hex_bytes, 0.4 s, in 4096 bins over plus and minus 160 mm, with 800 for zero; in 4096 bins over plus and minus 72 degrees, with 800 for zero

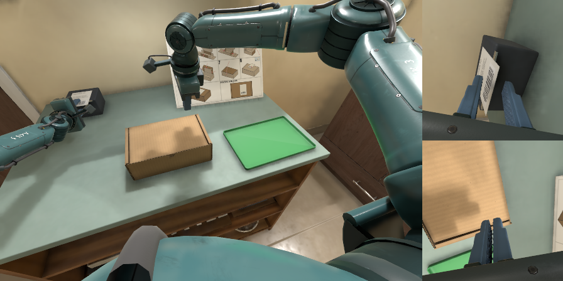R -75 305 460, -9 98 20, -30 -22 93, 4. L -510 386 575, -28 25 93, 8 97 -23, 29. Base. Head -18 45. Camera 463, 0 71 71, 100 0 0

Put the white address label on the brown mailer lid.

72C8AC7E27E17F77F9EF97F47BD7EB800800800FFF800800800800800
